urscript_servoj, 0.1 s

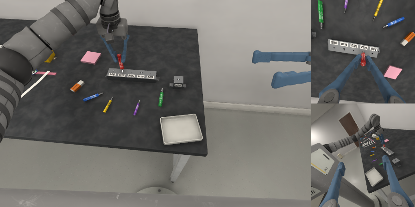R joints 14 38 24 119 -96 116 -57, 387 -248 295, 9 98 -19, 92 -15 -35, 124. L joints 74 25 -64 74 -158 131 172, 630 170 102, 0 0 -100, 6 100 0, 12. Camera 91 2 565, 56 2 -83, 3 -100 0
servoj([0.2473, 0.6616, 0.4106, 2.0733, -1.6744, 2.0182, -0.9903]) # right
rq_move(0) # right
servoj([1.2837, 0.4402, -1.1096, 1.2991, -2.7495, 2.2809, 3.0096]) # left
rq_move(230) # left

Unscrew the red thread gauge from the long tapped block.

rq_move(199) # left
